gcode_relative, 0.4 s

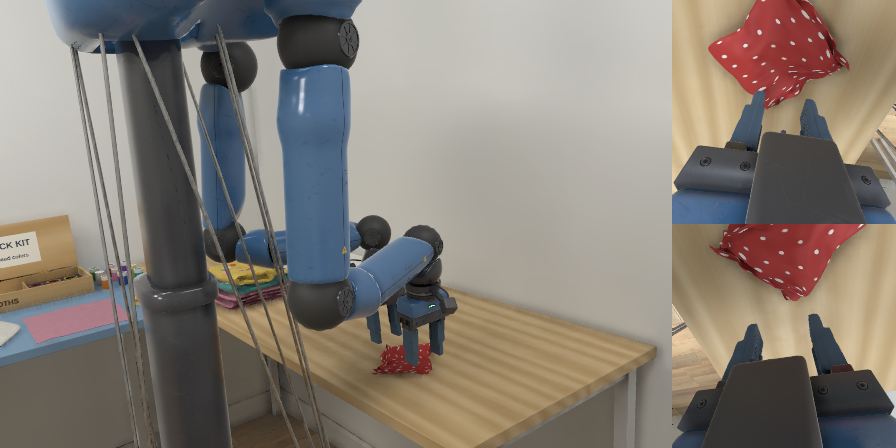R 329 -68 859, 2 7 -100, 99 14 3, 55. L 320 64 859, 7 -1 -100, -99 -10 -7, 43. Base. Camera -304 -1041 1368, 42 88 -20, 89 -44 -7

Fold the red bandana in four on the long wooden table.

T1 G91 G1 X-9.1 Y11.1 Z-2.2 A-1.3 B0.5 C-14.3 S68.2
T2 G91 G1 X25.1 Y6.3 Z-2.3 A0.5 B1.3 C-15.1 S48.8
